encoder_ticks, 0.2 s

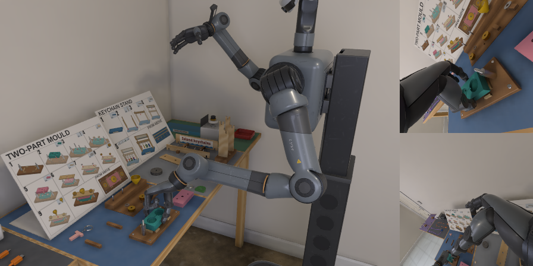R joints 48 40 -2 100 -94 79 -120, 528 -44 543, -21 88 -42, 98 18 -12, 96, tips 17 -13 122, 29 106 124, 6 107 125, -18 107 121. L joints -31 18 -3 120 -19 -55 18, 385 427 38, -1 41 -91, -98 -19 -7, 28, tips 17 -15 124, 26 -74 125, 6 -45 64, -14 -43 56. Torso joints 723. Camera -160 1156 682, 43 -83 -36, -89 -46 1
2589,2506,2027,3189,982,2946,685,96,17,-13,122,29,106,124,6,107,125,-18,107,121,1700,2248,2012,3414,1836,1425,2252,28,17,-15,124,26,-74,125,6,-45,64,-14,-43,56,723

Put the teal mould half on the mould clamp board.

2590,2506,2027,3189,982,2946,686,96,17,-13,122,29,106,124,6,107,125,-18,107,121,1699,2248,2013,3407,1836,1434,2253,13,19,-28,122,25,-62,122,6,-45,64,-13,-43,56,723
